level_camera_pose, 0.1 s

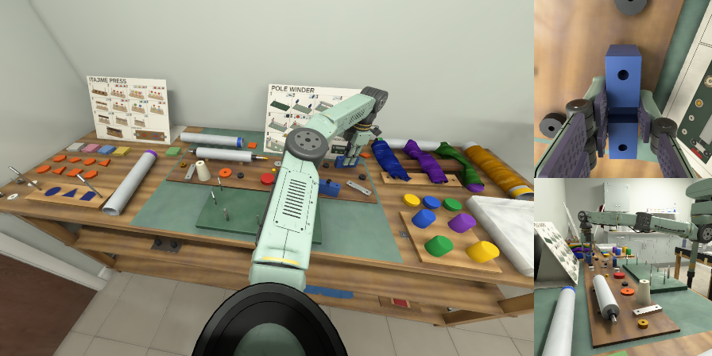R 341 476 590, 0 100 0, -8 0 100, 23. Base. Head 2 45. Camera 530, 0 71 71, 100 0 0
R585619397500600500492500600023 B500500500 E500500

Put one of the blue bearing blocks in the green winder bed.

R581612396500600500488500599000
